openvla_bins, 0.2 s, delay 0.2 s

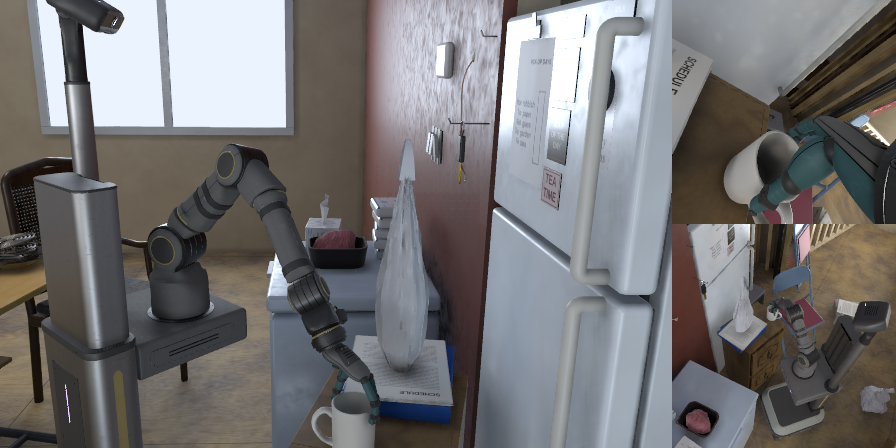R 35 325 1070, -1 97 26, 73 18 -66, 81, tips 12 -9 104, 17 84 105, 4 86 105. Camera 1465, 1 -97 -25

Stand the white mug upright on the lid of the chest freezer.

128 128 128 128 128 128 207 129 142 131 128 119 130 128 125 128
